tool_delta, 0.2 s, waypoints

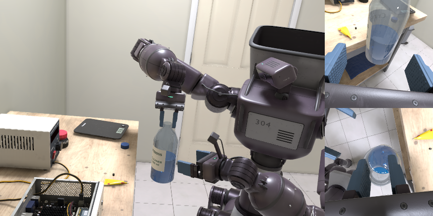R 59 390 943, -1 89 -45, -100 1 4, 30. L 142 478 866, -76 21 62, 63 0 77, 94. Camera 1516, 4 34 94, 99 -10 0

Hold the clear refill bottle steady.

R511480505503503494497 L500509513
